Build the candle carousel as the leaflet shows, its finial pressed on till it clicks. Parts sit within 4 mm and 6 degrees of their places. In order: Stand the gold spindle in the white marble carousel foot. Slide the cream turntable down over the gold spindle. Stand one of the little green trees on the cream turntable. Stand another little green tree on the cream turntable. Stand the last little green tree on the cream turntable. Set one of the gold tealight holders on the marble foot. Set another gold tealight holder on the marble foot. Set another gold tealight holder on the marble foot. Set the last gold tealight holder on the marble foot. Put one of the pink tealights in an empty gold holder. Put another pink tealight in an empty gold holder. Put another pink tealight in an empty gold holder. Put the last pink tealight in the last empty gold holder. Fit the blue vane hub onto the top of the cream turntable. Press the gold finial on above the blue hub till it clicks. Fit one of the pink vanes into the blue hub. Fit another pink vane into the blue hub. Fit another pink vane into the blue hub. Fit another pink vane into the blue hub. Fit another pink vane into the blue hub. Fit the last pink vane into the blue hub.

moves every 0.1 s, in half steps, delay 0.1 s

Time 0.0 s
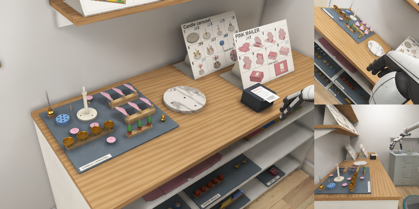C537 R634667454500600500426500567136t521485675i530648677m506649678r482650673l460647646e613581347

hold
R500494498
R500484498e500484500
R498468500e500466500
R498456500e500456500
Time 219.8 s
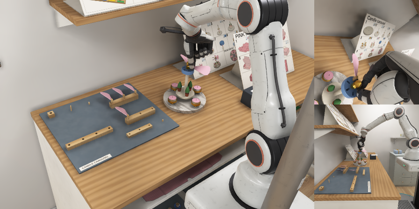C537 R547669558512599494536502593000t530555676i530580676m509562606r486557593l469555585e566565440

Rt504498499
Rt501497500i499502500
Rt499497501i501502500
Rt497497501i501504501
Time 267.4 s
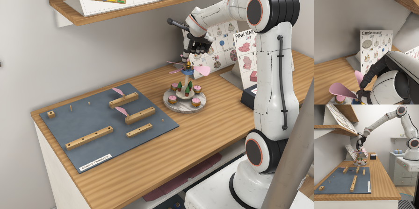C537 R539665565483598513539495592000t529553677i530581677m509562606r486557593l469555585e570562435

R500506498
R500502498t500499500
R502496498i499499500
R502488498t500497501
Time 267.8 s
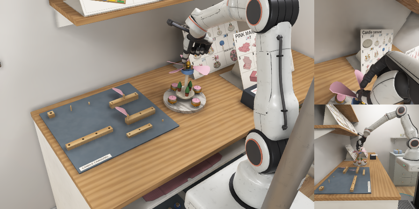C537 R539666565483598512539495592000t529553677i530582677m509562606r486557593l469555585e570562435

R502478498
R500474496t500500501i500501500
R500482496t500501500
R500492498t500502499
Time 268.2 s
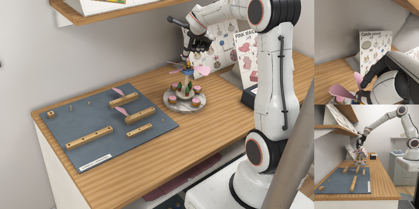C537 R539662565483598513539495592000t529552678i529582677m509562606r486557593l469555585e571561433

Ri500499500
Ri500499500
Rt500498500i500502501
Rt500497500
R502498498
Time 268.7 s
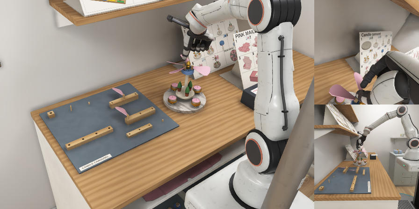C537 R539662565484598513539495592000t529551677i529583678m509562606r486557593l469555585e571561433

Rt500496500
hold
hold
hold
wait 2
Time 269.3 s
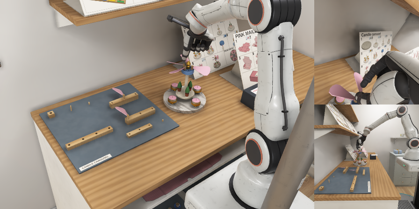C537 R539662565484598513539495592004t529548677i529584678m509562606r486557593l469555585e571561433

hold
R488492483
R473486466500502500500
R454490456500506498500
R437502456498510498500
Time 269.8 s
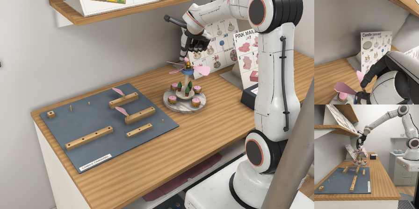C537 R535660560484598513540495591004t529548677i529584678m509562606r486557593l469555585e570560431

R419518456498516498500
R407530457498520496500
R402542461496522496500
R403550469496522496500
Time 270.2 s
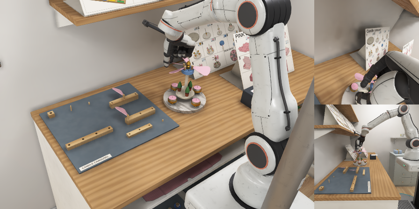C537 R514666551488598514554495584004t529548677i529584678m509562606r486557593l469555585e560563432

R403556475496524496500
R406558481496524496500
R408564487496526496500
R411568493496526496500
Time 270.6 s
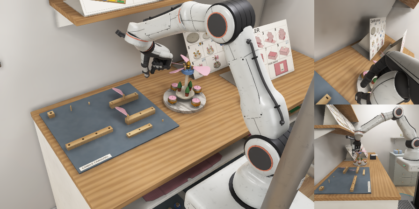C537 R493679547494599513569495572004t529548677i529584678m509562606r486557593l469555585e542575442

R417566498496526498500
R422562502496524498500
R432558505496520500500
R440554508496516500500
